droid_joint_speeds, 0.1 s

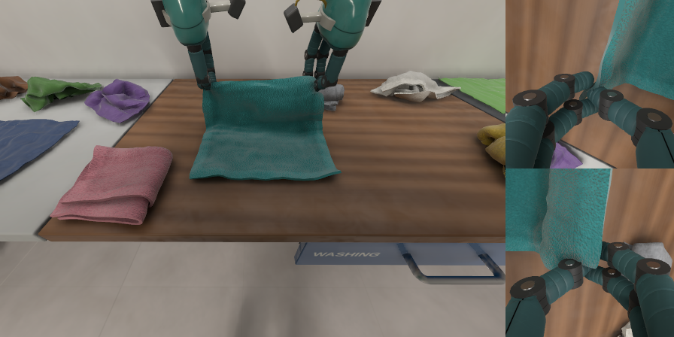R joints 78 46 -66 94 61 -80 55, 563 -126 900, 35 0 -94, 92 17 35, 0, tips 0 -4 146, 12 7 148, -12 1 146. L joints 101 44 -97 91 -104 61 -95, 568 94 905, 36 0 -93, -92 -16 -36, 0, tips 0 6 146, 12 -5 148, -12 4 144. Torso joints 478. Base. Head 0 45. Camera 190 0 1033, 71 0 -71, 0 -100 0

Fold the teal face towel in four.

[-0.01, 0.12, -0.01, 0.50, -0.26, -0.12, 0.36, 1.00, 0.000, 0.000, 0.000, 0.000, 0.000, 0.000, 0.000, 0.000, 0.000, 0.09, 0.18, -0.06, 0.58, -0.49, 0.04, 0.58, 1.00, 0.000, 0.000, 0.000, 0.000, 0.000, 0.000, 0.000, 0.000, 0.000, 0.000, 0.000, 0.000, 0.00, 0.00, 0.00]
